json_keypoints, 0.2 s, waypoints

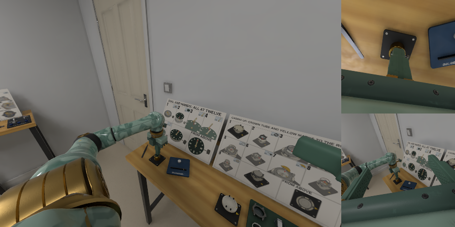R 334 30 1330, 31 95 -7, 95 -31 -2, 110. L 382 499 932, -1 0 -100, 20 -98 0, 0. Base. Camera 124 72 1408, 57 70 -43, 77 -64 0
{"right": {"points": [296.4, -83.6, 1338.8, 272.2, 50.5, 1331.4, 395.6, 9.6, 1329.4]}, "left": {"points": [382.5, 499.3, 1051.8, 383.9, 489.5, 931.7, 379.8, 509.1, 931.8]}, "base": [0.0, 0.0, 0.000]}

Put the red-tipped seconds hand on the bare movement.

{"right": {"points": [296.1, -84.1, 1339.2, 271.9, 50.0, 1331.7, 395.3, 9.2, 1329.9]}, "left": {"points": [394.1, 501.5, 1059.9, 395.9, 490.2, 939.9, 391.2, 513.1, 939.9]}, "base": [0.3, 0.1, 0.000]}
